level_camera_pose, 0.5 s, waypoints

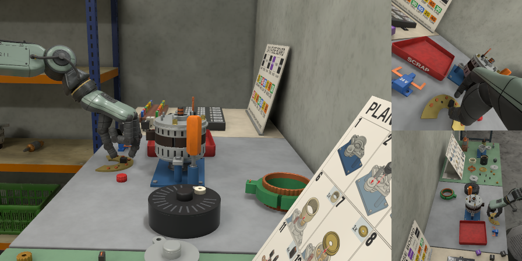R -183 288 903, 7 100 -1, 100 -7 -6, 14, tips 19 33 148, 20 80 150, 8 52 88, -13 48 79. Base. Camera 323, 0 25 97, 100 -2 0
R454572476507600499600493494014t500500500i500500500m500500500r500500500 B500500500

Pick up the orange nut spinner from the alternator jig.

R449568470507600499600493494014m500500501
